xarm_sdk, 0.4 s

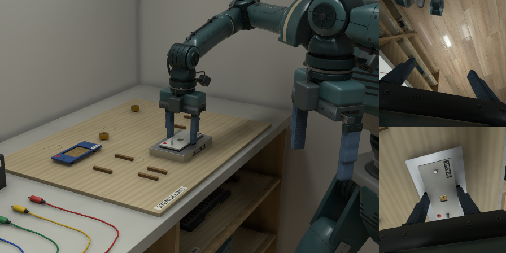R 315 -388 46, 0 -1 -100, -64 77 0, 57. L 342 238 245, 0 0 -100, 0 100 0, 110. Base. Camera 819 887 567, -36 -87 -34, -93 37 2
right.set_servo_cartesian([314.5, -387.7, 46.2, -179.8, -0.6, -140.2])
right.set_gripper_position(442)
left.set_servo_cartesian([341.6, 238.2, 245.5, -180.0, 0.0, -179.9])
left.set_gripper_position(850)
base.move(0.0, 0.0, 0.0)

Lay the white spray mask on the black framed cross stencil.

right.set_servo_cartesian([314.5, -387.6, 46.2, -179.7, -0.6, -140.2])
right.set_gripper_position(558)
base.move(-0.1, 0.0, 0.0)
